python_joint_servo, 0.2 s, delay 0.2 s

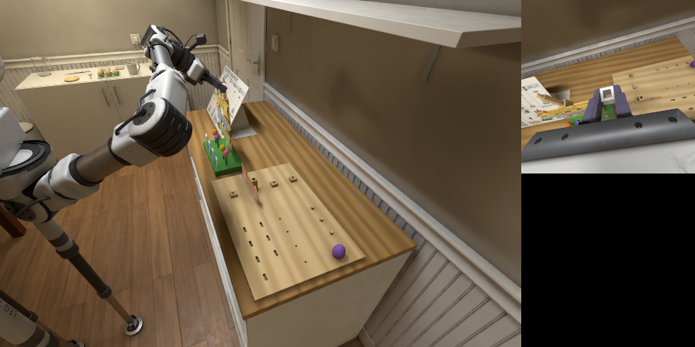R joints 25 116 -68 107 70 -99 -98, 744 236 1213, 77 -3 -64, -3 -100 1, 21. Torso joints 621. Base. Camera 561 -578 1498, 29 73 -62, 93 -37 1
arm.servo_j([0.444, 2.016, -1.190, 1.871, 1.229, -1.720, -1.709])
arm.gripper.move(0.021)
torso.move(0.621)
base.move(0.000, 0.000, 0.000)

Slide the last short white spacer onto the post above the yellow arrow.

arm.servo_j([0.210, 1.997, -1.250, 1.673, 1.145, -1.743, -1.751])
arm.gripper.move(0.000)
